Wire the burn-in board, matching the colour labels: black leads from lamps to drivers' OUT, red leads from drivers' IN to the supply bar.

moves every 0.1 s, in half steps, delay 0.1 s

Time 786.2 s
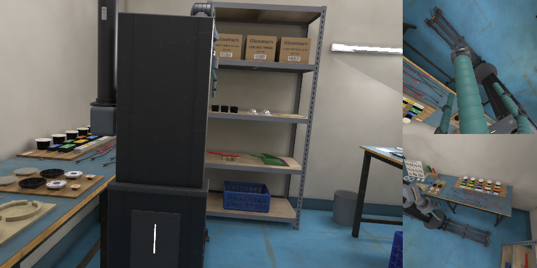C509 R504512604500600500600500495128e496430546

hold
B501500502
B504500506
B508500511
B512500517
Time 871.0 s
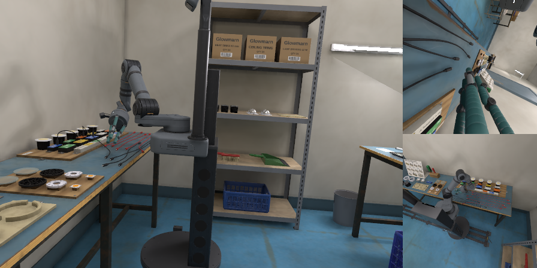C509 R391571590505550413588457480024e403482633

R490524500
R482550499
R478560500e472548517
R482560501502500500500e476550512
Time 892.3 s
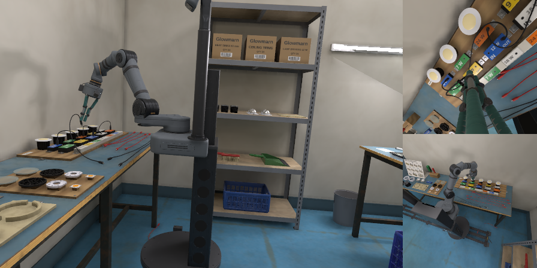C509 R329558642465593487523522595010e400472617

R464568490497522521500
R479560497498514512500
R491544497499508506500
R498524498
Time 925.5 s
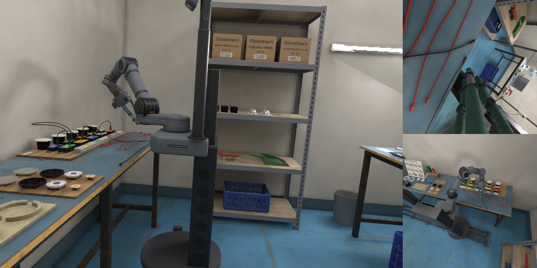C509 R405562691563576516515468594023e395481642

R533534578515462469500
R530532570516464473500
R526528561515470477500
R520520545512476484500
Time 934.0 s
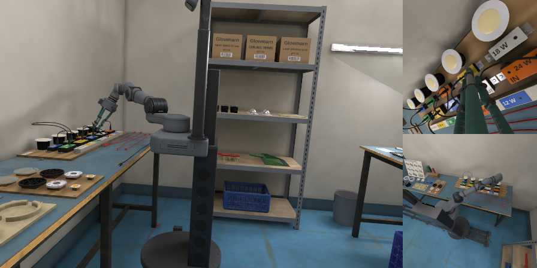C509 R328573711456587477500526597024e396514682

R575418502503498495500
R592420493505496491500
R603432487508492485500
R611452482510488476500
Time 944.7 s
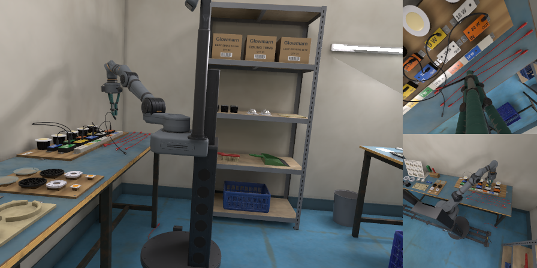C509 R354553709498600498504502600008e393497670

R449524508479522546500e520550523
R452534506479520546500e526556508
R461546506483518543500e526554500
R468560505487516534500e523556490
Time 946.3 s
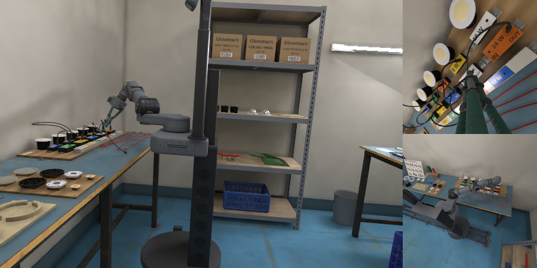C509 R341572712454587483517528594008e401516671

R492510501
R492510501
R498510502
R502510502
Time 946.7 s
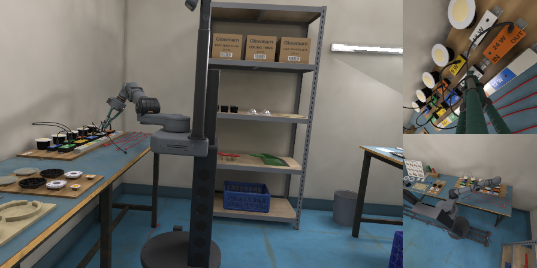C509 R340574712453587482517529594008e400517673

hold
hold
R500522500
R502534500
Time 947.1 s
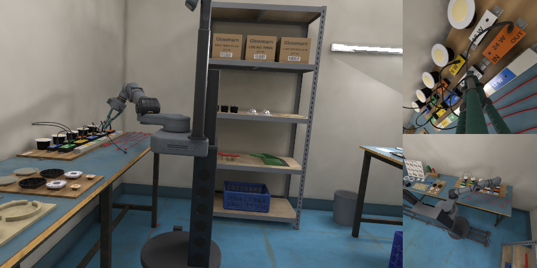C509 R340575712453586482517529594008e400518672

R500534498
hold
R498514498
R498500500
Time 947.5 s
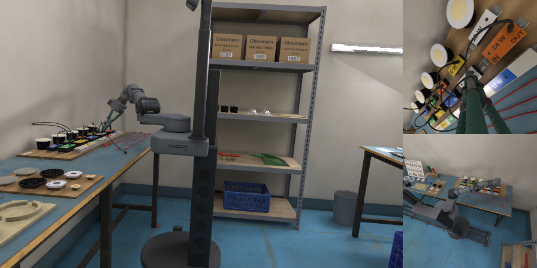C509 R340576712452586483517529594008e401519672

R498498500
hold
hold
R500498498500500500516
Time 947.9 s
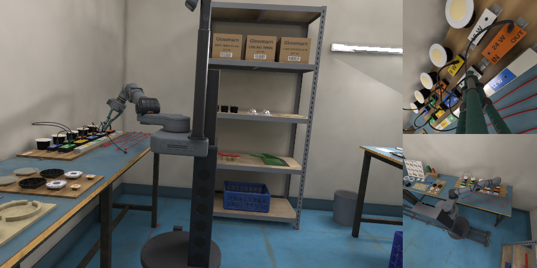C509 R340576712454587482517528594008e400518672

hold
hold
hold
hold
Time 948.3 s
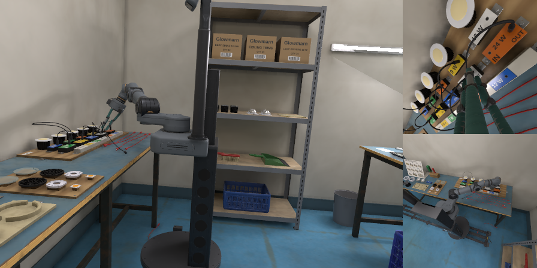C509 R340576711454587482517528594024e400518672

hold
R508488501502502498500
R520466501501504496500
R539440492504510487500
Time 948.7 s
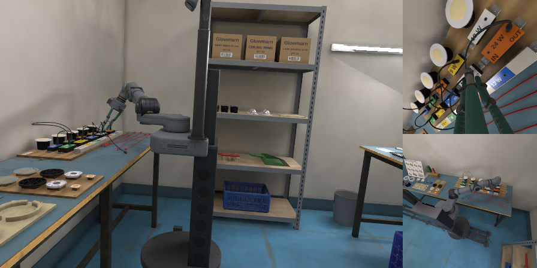C509 R342572712455588484519527594024e401515671

R560418482507516479500e509434456
R569414466507522468500
R577428453506528461500
R577450441503530459500
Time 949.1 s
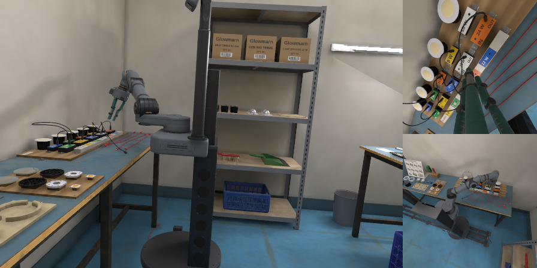C509 R357556705472596495539516591024e402500658

R580468432501530457500
R581484424497532456500
R576496421495532454500
R574504417493530455500e489484445
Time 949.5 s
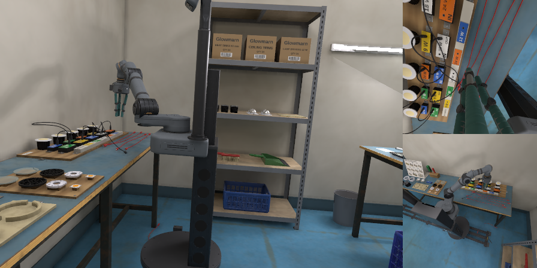C509 R373551689502600497562501578024e402490642

R569512414491530455500
R562518409487532456500
R558524407485532458500
R553528404483532458500
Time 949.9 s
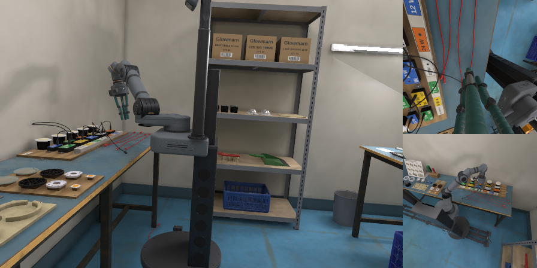C509 R386554672527595488575487564024e400488635

R549528403481532459500
R541532402477532461500
R537536403476532463500e486534502
R534538401474532464500
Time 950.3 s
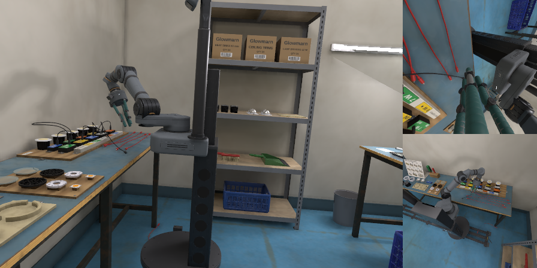C509 R397561649549579463584470546024e397492631

R528538398472532466500
R523536407473530470500
R522532421476526476500
R517524441481520483500
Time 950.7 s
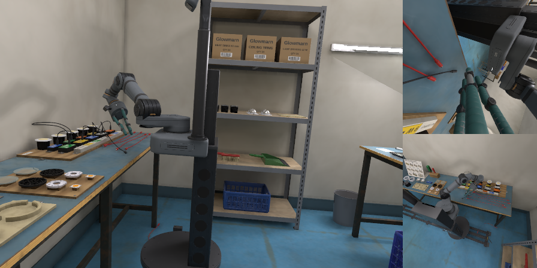C509 R402569629553557438584459535024e396501633

R511518458486514490500
R506512475491508495500
hold
hold
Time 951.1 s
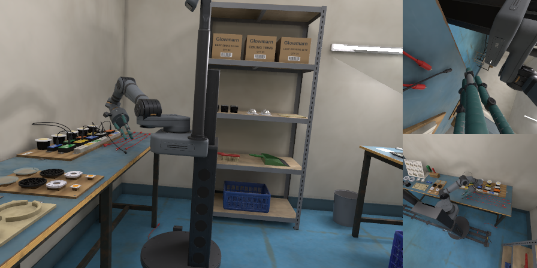C509 R404572622552550430584457532024e397505634

hold
R491522493502504500500
R482546487502506500500
R479560485500506500500
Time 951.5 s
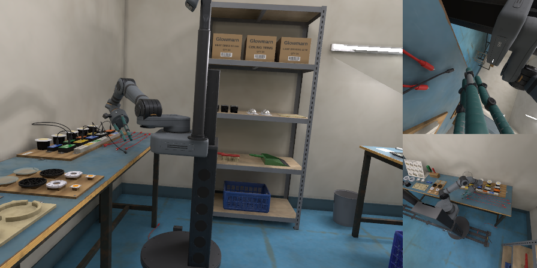C509 R402576621550550429585457530024e396509634

R482560489
R489548492
R493536495502502502500
R498526498
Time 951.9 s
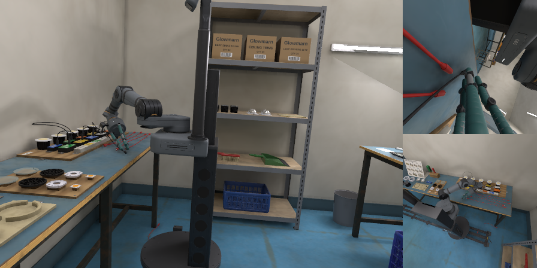C509 R399588619549550429585456528024e394518634

R500518500
hold
hold
R500508502500500500490
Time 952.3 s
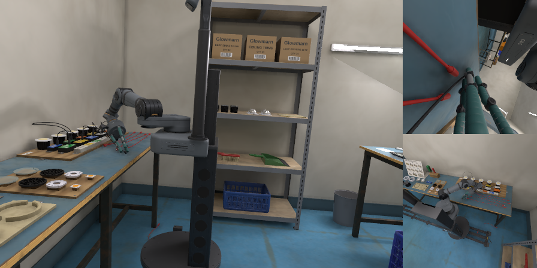C509 R399589619548550428586457528024e394519634

R500508502500500500490
R500508502502500502490
R502506502502500502479
hold
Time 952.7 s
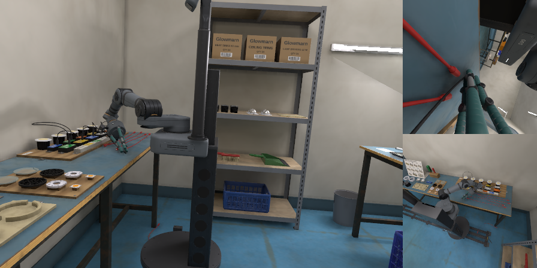C509 R399590619548550428586457528011e394520635

hold
hold
hold
R500496502
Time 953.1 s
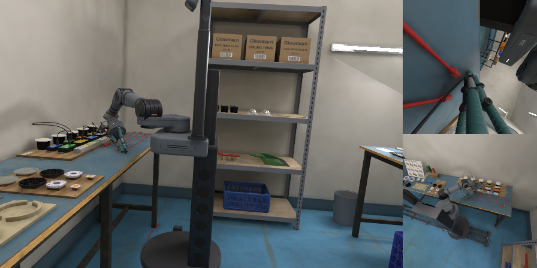C509 R399590619548550428586457527010e394520634

R497478509505498503500
R495454521509498507500
R491430546516494512500
R485420569523492516500
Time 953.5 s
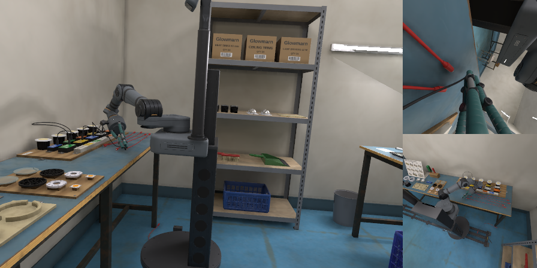C509 R398580625547558434588460526010e396510633

R480428588525490518500
R476438601526488520500
R473448610526488520500
R472454612526486522500e502472526
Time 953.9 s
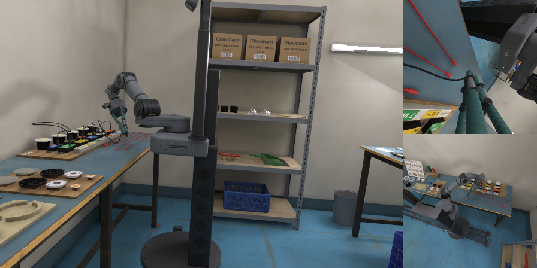C509 R393566646541577451591468526010e397496637

R470458612526486524500e503484528
R466464611526486524500
R458468612525486526500
R451472611525488526500
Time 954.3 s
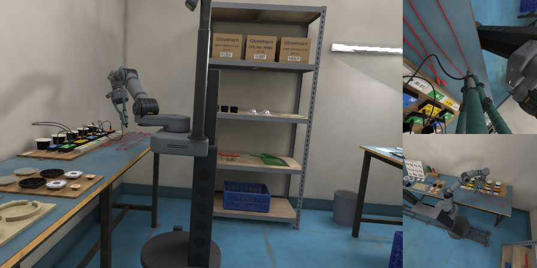C509 R385557671530591471593480531010e397493644

R445476612525488528500
R443480611525486528500
R437482610523486531500
R431486609524486533500e495532558
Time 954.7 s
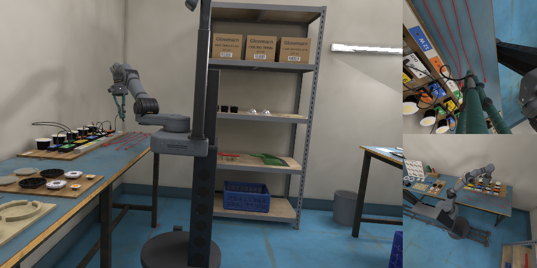C509 R373552695513599489592492538010e396494656

R426492605524486533500
R421496600522486533500
R415500597522486533500e499528555
R410506596520488535500e506518550
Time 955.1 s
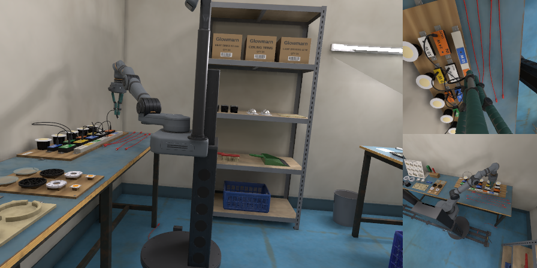C509 R357551717491599505588505547010e395501669

R403514591520488537500e505522546
R403524587520486537500e506528539
R406542580518488536500e504546536
R416560569515490532500e499558529
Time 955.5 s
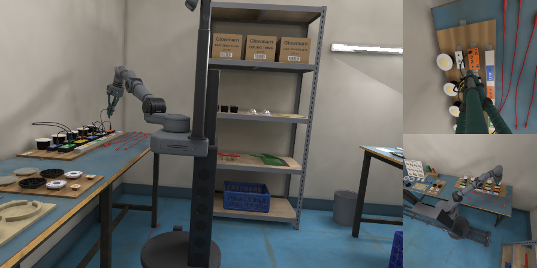C509 R341555733470594515581517556010e397504677

R435570551512492524500e494558515
R455570532507494519500e495550505
R473556519504496512500e498532500
R486542510503498506500e498522498
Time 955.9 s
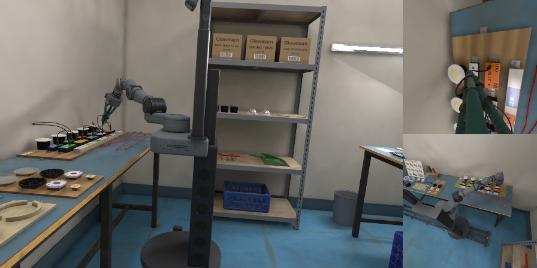C509 R328570743454587519574526562010e396516682

R492524503
hold
hold
hold
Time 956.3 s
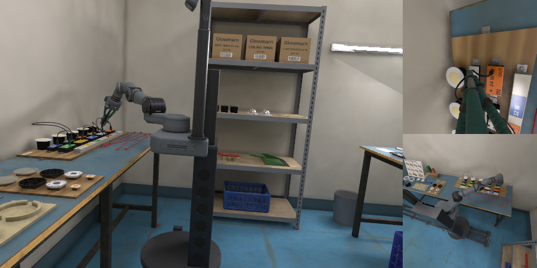C509 R327573743453586519574526562010e396518681

hold
R500502500
R500504498
R503508495
R501512496
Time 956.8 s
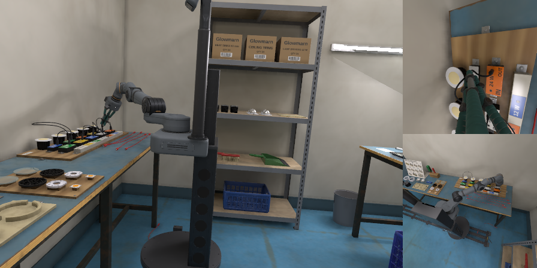C509 R328574743453586519574526562010e396518681

R498512500
R497510507
R497510509
R499510504
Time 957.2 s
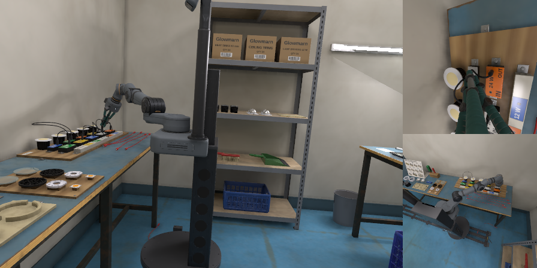C509 R327576743453586519574526562010e396519682

R500510500
hold
hold
R500510500
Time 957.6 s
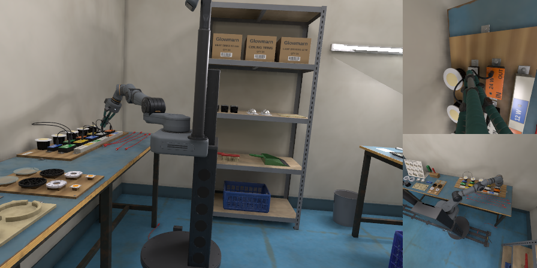C509 R327577743453586519574526562010e396520681

hold
hold
R502494500
R502478498500502500500
R500456498500510500500
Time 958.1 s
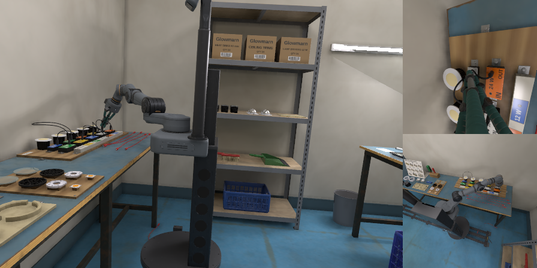C509 R327576743453586519574526562010e396519681

R497442496500520500500
R495440497500526500500
R495440497500528500500
R498450498500524500500
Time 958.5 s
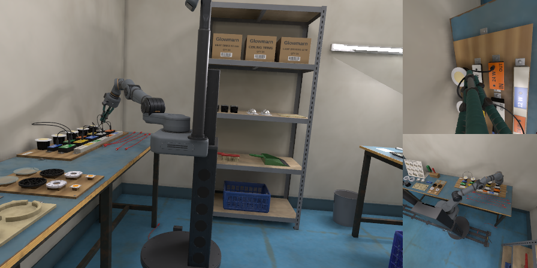C509 R327564743456586526582527550010e394511677

R498468500500516500500
R498486502500508500500
R498496500
hold
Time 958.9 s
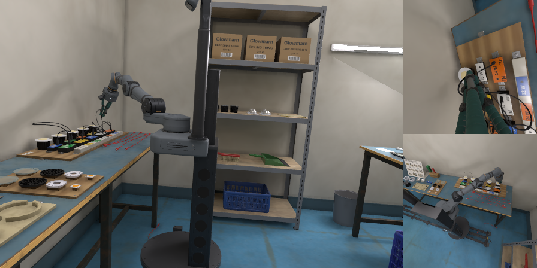C509 R326558743459586531587526541010e393509676

hold
R497514507
R494530513
R494546515
